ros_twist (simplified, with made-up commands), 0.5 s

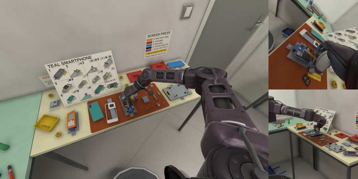R 501 -137 32, 1 6 -100, 12 99 6, 15, tips 14 20 90, 14 59 91, 5 37 63, -8 34 55, -18 33 50. Base. Head -20 49. Camera 124 -30 581, 62 -23 -75, -34 -94 0

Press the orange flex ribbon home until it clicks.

twist: {linear: {x: 0.002, y: -0.002, z: -0.014}, angular: {x: 0.01, y: 0.01, z: 0.22}}
gripper: {position: 0.016}
thumb: {thumb_x: 0.000, thumb_y: 0.000, thumb_z: 0.000}
index: {index_x: 0.000, index_y: 0.000, index_z: 0.000}
middle: {middle_x: 0.000, middle_y: 0.000, middle_z: 0.000}
ring: {ring_x: 0.000, ring_y: 0.000, ring_z: 0.000}
little: {little_x: 0.000, little_y: 0.000, little_z: 0.000}
cmd_vel: {linear: {x: 0.000, y: 0.000}, angular: {z: 0.000}}
head: {pan: 0.00, tilt: 0.00}
